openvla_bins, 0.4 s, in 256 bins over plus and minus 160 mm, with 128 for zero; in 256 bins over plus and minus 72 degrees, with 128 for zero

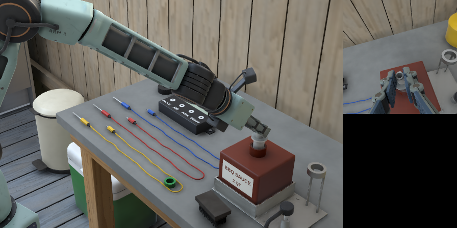R 201 32 1233, 57 32 76, 64 41 -65, 16. Base. Camera 879, 0 -85 -53

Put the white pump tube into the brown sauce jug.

128 143 137 128 128 128 17 128 128 128
